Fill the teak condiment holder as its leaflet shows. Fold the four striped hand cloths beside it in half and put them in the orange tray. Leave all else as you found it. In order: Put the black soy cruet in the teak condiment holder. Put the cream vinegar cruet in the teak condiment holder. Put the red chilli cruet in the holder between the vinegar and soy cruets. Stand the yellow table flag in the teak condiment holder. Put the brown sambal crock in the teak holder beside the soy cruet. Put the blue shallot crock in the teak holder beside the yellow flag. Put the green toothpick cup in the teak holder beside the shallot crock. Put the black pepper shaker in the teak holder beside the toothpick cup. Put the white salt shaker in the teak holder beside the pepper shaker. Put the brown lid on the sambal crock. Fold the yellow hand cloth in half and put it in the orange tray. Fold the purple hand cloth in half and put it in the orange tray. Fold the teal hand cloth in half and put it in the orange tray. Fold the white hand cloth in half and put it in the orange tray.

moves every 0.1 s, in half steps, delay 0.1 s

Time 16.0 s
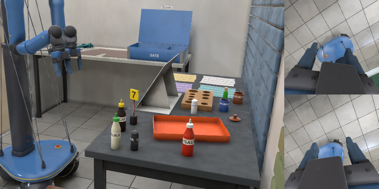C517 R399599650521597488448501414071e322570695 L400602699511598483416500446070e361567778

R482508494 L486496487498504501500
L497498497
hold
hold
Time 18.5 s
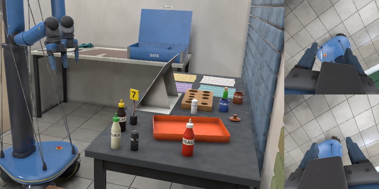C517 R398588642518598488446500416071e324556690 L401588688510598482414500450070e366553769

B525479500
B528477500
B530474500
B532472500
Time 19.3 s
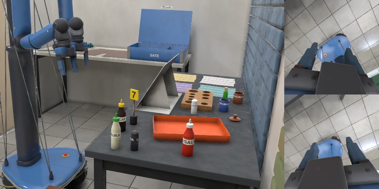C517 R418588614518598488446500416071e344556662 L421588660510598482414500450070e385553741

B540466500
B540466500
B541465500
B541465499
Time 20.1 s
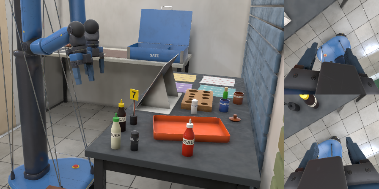C517 R445588575518598488446500416071e371556623 L448588621510598482414500450070e413553703

B538468500
B537469500
B535471500
B533472500
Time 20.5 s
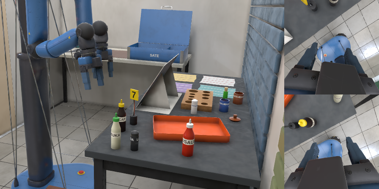C517 R459588557518598488446500416071e384556605 L461588603510598482414500450070e426553684

R499498502 B530474500
B528476500
B526478500
B523480500
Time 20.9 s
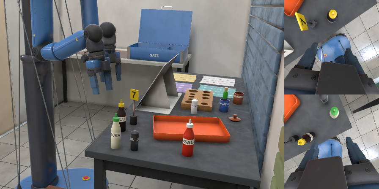C517 R469588542518598488446500416071e395556590 L472588588510598482414500450070e436553669

B520483500
B517486500
B515488500
B511490500
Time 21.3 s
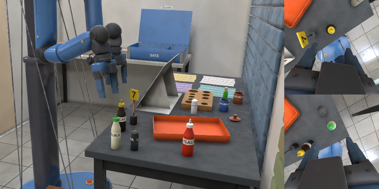C517 R476588532518598489446500416071e402556580 L479588578510598482414500450070e443553659

B508493500
hold
hold
hold
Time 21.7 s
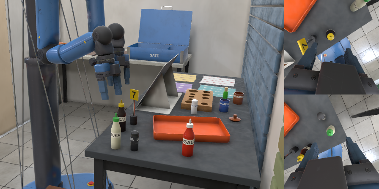C517 R479588528518598489446500416071e405556576 L482588574510598482414500450070e446553655

hold
hold
hold
hold
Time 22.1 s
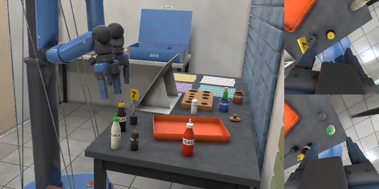C517 R478588529518598488446500416071e404556576 L481588575510598482414500450070e446553656

R504512499500500500496 L503512497500500500497
R506526500500500500491 L505526495
R508538500 L507538494
R510546497500500500495 L508546492
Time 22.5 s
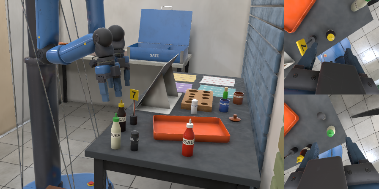C517 R479591528518598488446500416063e404556576 L482591574510598482414500450070e446553656

R512550497 L510550489
R514548496 L510548489500500500489
R510536497 L506536492
R506520498500500500500 L503522495
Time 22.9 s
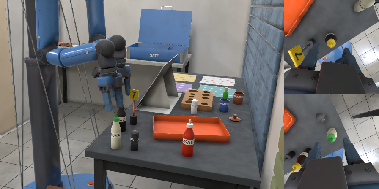C517 R482601528518598489446500416058e404556576 L484602572510598482414500450056e446553655

R502508499 L501508498
hold
hold
hold
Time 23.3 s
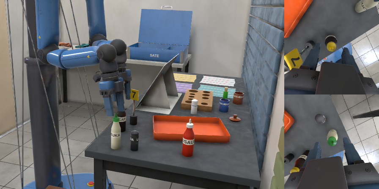C517 R483604527518598489446500416058e405556576 L485605571510598482414500450056e447553654

R500510500500500500496 L499510498500498500497
R502520499 L501522498
R504530499500500500494 L503530495499500498500
R506534498 L503536495
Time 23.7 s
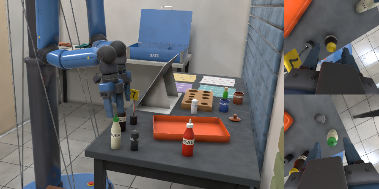C517 R483607527518598489446500416058e405556576 L485607571510598482414500449056e447553654

R504526499500500500494 L501528496
R502516499 L501518498500500500493
R500508500
L500502500
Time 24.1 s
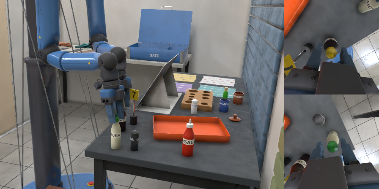C517 R484613527517598489446500416046e405556575 L485613570511598482414500449046e447553653

hold
R500498500500500500494 L500498500500500500494
hold
R500500500500500500494 L500500500500500500494
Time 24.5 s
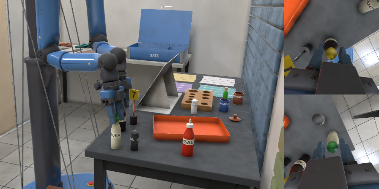C517 R484613527517598489446500416040e405556575 L485614570511598482414500449040e447553653

hold
R501500502500500500494 L498500501500500500494
hold
R498498501500500500494 L500500500500500500494
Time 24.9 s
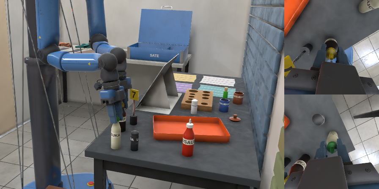C517 R484613527517598489446500416028e405556575 L485614569511598482414500449028e447553653

hold
R500500500500500500494 L500500500500500500494
hold
R500498500500500500494 L501500502500500500494
hold
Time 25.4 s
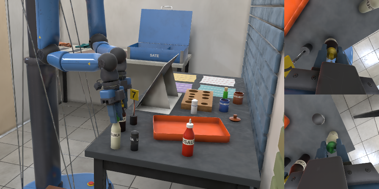C517 R484613527517598489446500416025e405556575 L485614569511598482414500449025e447553653

hold
hold
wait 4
R501480502 L499478502
R501460502 L499456502
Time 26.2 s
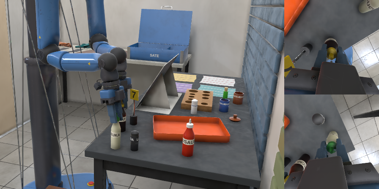C517 R484613527517598489446500416025e405556575 L485614570511598482414500449025e447553653

R498444501 L499434498
R500432500 L501420498
R504428499 L507416496
R510430497 L517420495
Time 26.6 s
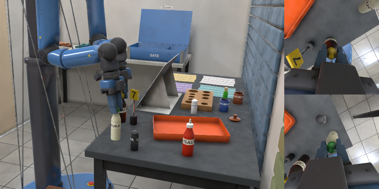C517 R484601527517598489446500416025e406556575 L485600570511598482414500449025e447552653

R521434494 L531424492
R531440492 L540430487
R540444487 L548434487
R546448486 L553438488
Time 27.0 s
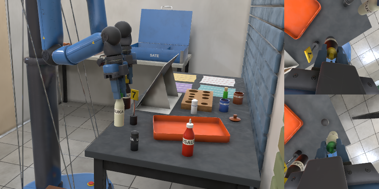C517 R488586526517598489446500416025e413556571 L491584568511598482414500449025e451550647

R550454493 L555446498500498500500
R552460503499498498500 L556458510499494498500
R554470515499492498500 L558474526499488498500
R553482528500488500500 L561488542500482500500
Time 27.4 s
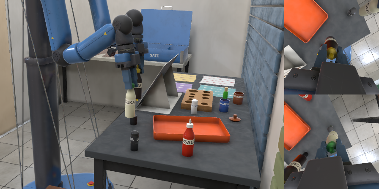C517 R499576524518598489447500415025e425555564 L504572567511598482415500447025e459546641

R555490537500486500500 L563498552500480500500
R555498546500484500500 L564504556500480500500
R554502550501484498500 L564506556500480500500
R556502549501484498500 L564506556500478500500
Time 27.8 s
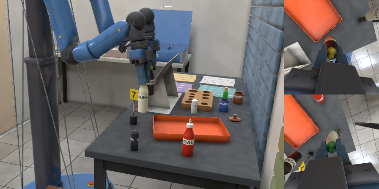C517 R511574532518598491456499410025e434553563 L518571578513598484423500436025e464546644

R554500550500484500500 L565506558501478498500
R554500550500484500500 L565506558501480498500
R554500550500484500500 L562506556500480500500
R554502550500484500500 L562504556500478500500
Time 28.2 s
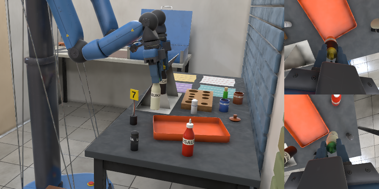C517 R524575543519598493467500406025e442550565 L532573591516598487435501424025e468546648

R556502549501484498500 L565504558500478500500
R556500547501484498500 L564504556499480498500
R554500548500484500500 L562504556499480498500
R549500547500484500500 L560504555500480500500
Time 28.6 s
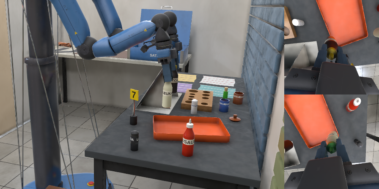C517 R536576554521598496479500402025e450547567 L547575603518598489448500415025e474544652

R538500536499488498500 L546502542500484500500
R523498523500492500500 L527500526502490499500
R509498510 L511500510
R501498502 L500496500499500498500
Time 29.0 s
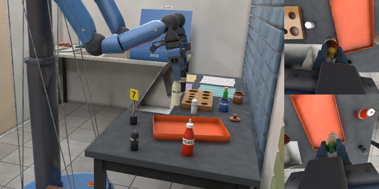C517 R545576562520598497488500401025e457543569 L557576613519598492459500409025e479543654

hold
hold
hold
hold
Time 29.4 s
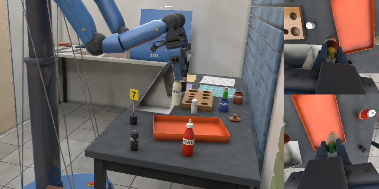C517 R545576562520598498489500401025e458543569 L557576613520598492459501409025e479543654

B500502500
B501508500
B504517500
B506526501
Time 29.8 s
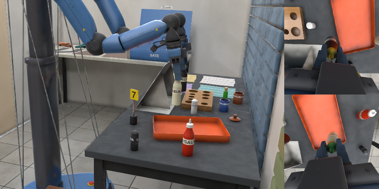C517 R546576563520598498489500401025e458543570 L558576613520598492459501409025e479543655

B508534501
B509542501
B511548501
B512554501
